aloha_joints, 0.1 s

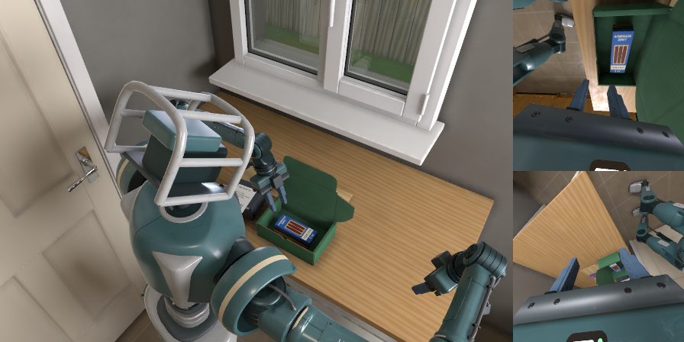R joints 88 77 -84 93 110 -85 -69, 441 -380 1072, 4 38 -92, -100 8 -1, 74. L joints 72 50 -82 125 82 -70 -16, 361 93 990, 2 -37 -93, 100 2 1, 34. Torso joints 472. Base. Camera -176 -553 2021, 40 56 -72, 78 -62 -5
[1.249, 0.870, -1.439, 2.174, 1.426, -1.218, -0.279, 0.31, 1.529, 1.338, -1.468, 1.630, 1.927, -1.484, -1.209, 0.68, 0.472, 0.000, 0.000, 0.000]

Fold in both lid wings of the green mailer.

[1.249, 0.877, -1.438, 2.181, 1.426, -1.216, -0.279, 0.31, 1.532, 1.342, -1.467, 1.640, 1.926, -1.485, -1.201, 0.68, 0.472, -0.004, 0.001, 0.015]
